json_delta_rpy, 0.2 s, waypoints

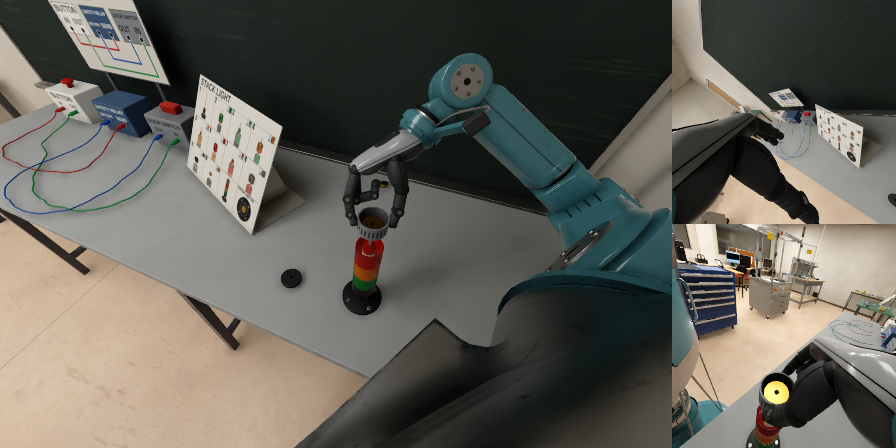R 318 -270 262, -37 33 -87, 67 74 0, 30, tips 14 14 125, 15 74 126, 6 44 64. L 398 -68 701, 12 0 -99, -99 0 -12, 96, tips 15 12 123, 21 -106 124, 4 -106 125. Base. Camera 123 -48 579, 52 -41 -75, -61 -79 0

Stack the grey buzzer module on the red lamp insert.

{"right": {"position": {"x": 0.8, "y": -0.6, "z": -15.0}, "rotation": {"roll": 0.0, "pitch": -0.1, "yaw": -0.4}, "grip": 0.16, "thumb": {"thumb_x": 0.2, "thumb_y": 7.0, "thumb_z": -0.4}, "index": {"index_x": 1.3, "index_y": -7.2, "index_z": -0.9}, "middle": {"middle_x": 0.0, "middle_y": 0.0, "middle_z": -0.1}}, "left": {"position": {"x": -0.1, "y": 0.0, "z": 0.4}}, "base": {"forward": -0.2, "left": -0.5, "turn_left": 0.0}}
